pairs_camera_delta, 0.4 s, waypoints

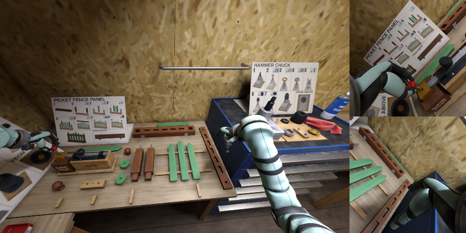R 220 123 547, -2 79 61, -16 -60 78, 81, tips 13 -10 103, 18 89 104, 3 90 105. L -548 139 524, -2 79 61, 8 61 -79, 11, tips 13 -26 104, 21 -50 105, 5 -49 105. Base. Camera 614, 2 -79 -61

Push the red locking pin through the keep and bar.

R: position x=+0 y=+0 z=+0 | L: position x=-1 y=+5 z=+3 grip=-11 thumb thumb_x=+1 thumb_y=-12 thumb_z=-3 index index_x=-2 index_y=+8 index_z=-3 middle middle_x=+1 middle_y=+5 middle_z=-2
